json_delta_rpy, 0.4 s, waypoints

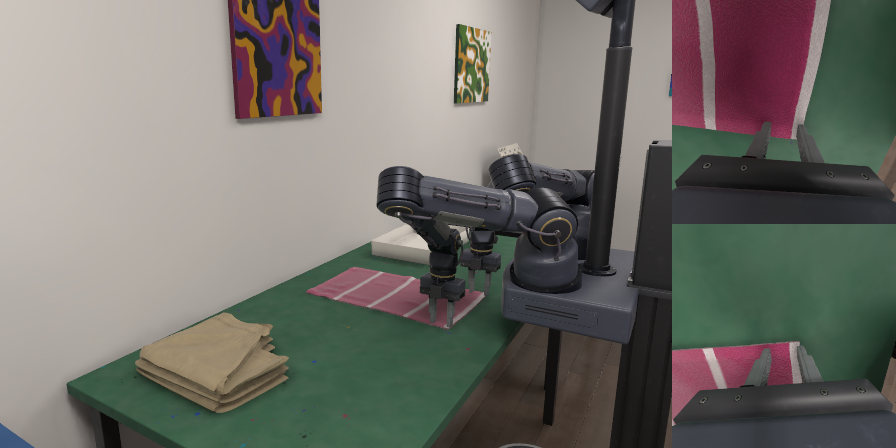R 303 -107 817, 0 0 -100, -100 0 0, 36. L 314 160 817, 0 0 -100, -100 0 0, 36. Base. Camera -191 1393 1416, 55 -80 -24, -83 -56 -2

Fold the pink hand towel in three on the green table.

{"right": {"position": {"x": -0.1, "y": -0.1, "z": -3.6}}, "left": {"position": {"x": -0.1, "y": 0.0, "z": -3.0}}, "base": {"forward": -0.2, "left": 0.0, "turn_left": 0.0}}
